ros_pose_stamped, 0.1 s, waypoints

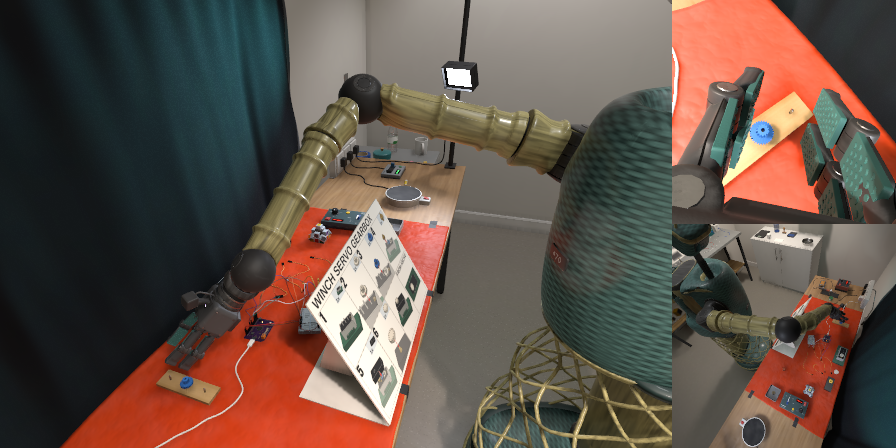R 953 76 105, 70 24 -67, 32 -95 0, 42. Base. Camera 593 616 701, 5 -87 -50, -100 -3 -5
pose: {position: {x: 0.9529, y: 0.0760, z: 0.1048}, orientation: {x: -0.902, y: -0.150, z: -0.398, w: 0.066}}
gripper: {position: 0.0421}
base: {forward: 0.0000, left: 0.0000, turn_left: 0.000}

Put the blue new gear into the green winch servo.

pose: {position: {x: 0.9559, y: 0.0813, z: 0.0936}, orientation: {x: -0.903, y: -0.146, z: -0.399, w: 0.065}}
base: {forward: 0.0005, left: 0.0000, turn_left: 0.000}
